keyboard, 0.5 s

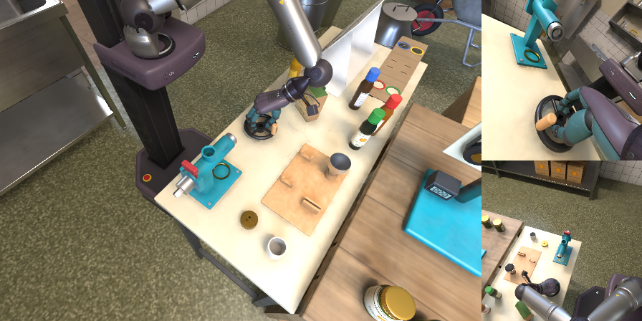R 90 625 524, -14 99 -1, -98 -14 -12, 26, tips 15 25 124, 23 66 125, 7 67 125, -10 40 60, -21 40 54. Base. Camera 649, 3 85 53, 100 -4 0

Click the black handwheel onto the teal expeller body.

> r16 w1 x15 ring 0 1 -3 little -1 1 -2
